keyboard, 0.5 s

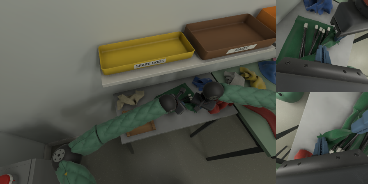R 338 735 326, -1 100 0, -84 -1 55, 2. L 247 705 346, 60 72 34, 49 0 -87, 2. Base. Camera 748, -2 85 52, 100 3 0

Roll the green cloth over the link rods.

R> d1 r6 w3 k1 e5 j1 x2 L> r1 w1 x2
